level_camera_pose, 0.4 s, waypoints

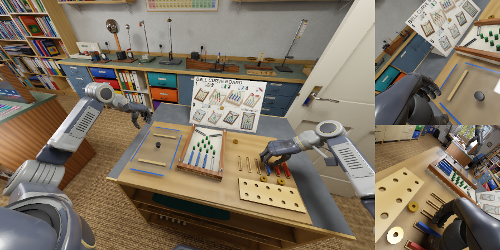R 372 512 332, -4 100 1, -98 -4 21, 20, tips 15 29 124, 23 64 125, 6 64 126, -10 41 66, -21 40 59. L -218 411 490, 0 100 0, -60 0 -80, 39, tips 15 -20 124, 21 -74 125, 4 -74 125, -12 -74 122, -28 -76 109. Base. Camera 563, 0 65 76, 100 0 0
R593628333496600501402496521020t500500500i500500500m500500500r500500500l500500500 L446603372500600500440500420039t500500500i500500500m500500500r500500500l500500500 B500500500

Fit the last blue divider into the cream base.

R593629333496600501402496521013t500505500i500495500m500494500l500500499 L446603372500600500440500420040l500499500
